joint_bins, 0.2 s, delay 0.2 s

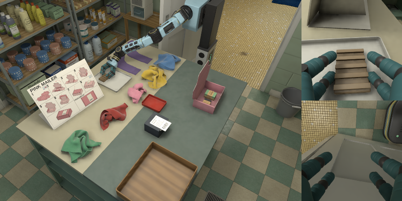R joints 68 147 -99 116 -82 63 53, 81 -586 72, 0 0 -100, -5 100 0, 57, tips 18 -37 131, 19 36 131, -19 37 131, -19 -37 131. L joints 41 72 -66 46 -154 48 9, 386 843 34, 7 86 -51, 100 -8 0, 45, tips 19 31 131, 19 -30 131, -19 -34 131, -19 34 131. Torso joints 723. Base. Camera -680 1826 1233, 37 -58 -73, -83 -55 1

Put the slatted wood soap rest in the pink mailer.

128 128 128 128 128 128 128 131 128 128 128 128 128 128 128 128 128 128 128 128 118 155 123 157 160 121 125 103 128 128 128 128 128 128 128 130 128 128 127 128 128 128 128 128
